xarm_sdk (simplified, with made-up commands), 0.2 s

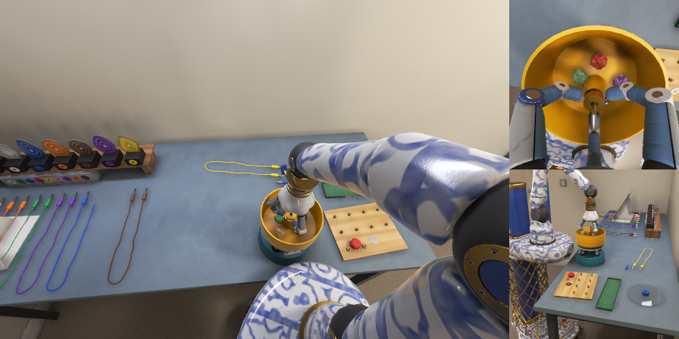R 306 165 177, 0 0 -100, 7 -100 0, 38, tips 0 -27 133, 23 13 133, -23 14 132. Base. Head 19 52. Camera 11 175 753, 58 20 -79, 32 -95 0
arm.set_servo_cartesian([305.9, 164.6, 177.1, -179.9, 0.3, 3.8])
arm.set_gripper_position(226)
arm.move_thumb(0.0, -26.7, 132.7)
arm.move_index(23.3, 13.3, 132.7)
arm.move_middle(-23.3, 13.7, 132.3)
base.move(0.0, 0.0, 0.0)
head.move(18.8, 52.1)

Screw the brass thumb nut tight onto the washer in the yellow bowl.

arm.set_servo_cartesian([305.9, 164.6, 176.8, -179.9, 0.3, 32.4])
arm.move_thumb(0.0, -26.6, 132.7)
arm.move_index(23.5, 13.3, 132.8)
arm.move_middle(-22.6, 13.7, 132.2)
base.move(0.0, -0.1, 0.0)
